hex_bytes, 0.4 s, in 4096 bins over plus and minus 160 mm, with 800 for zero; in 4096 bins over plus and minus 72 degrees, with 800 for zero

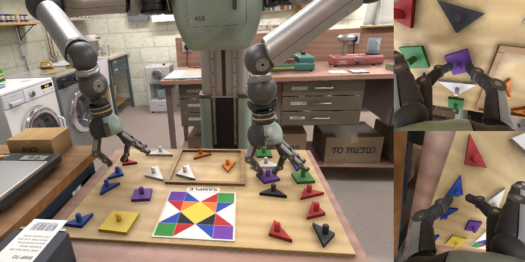R -269 380 781, 9 99 4, 92 -10 37, 22, tips 0 -21 145, 23 96 135, 0 19 146, -23 96 135. L 176 405 716, 10 100 -1, -99 10 14, 22, tips 0 21 145, 23 -100 132, 0 -19 147, -23 -100 132. Base. Camera 1243, -2 36 93, 100 6 0

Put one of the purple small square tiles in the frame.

800800800800800800D1D8008008008008008008008008008008008007FD7FC7FA8067F1802F018007B17FF80080F80D80085080180080F80D800800800
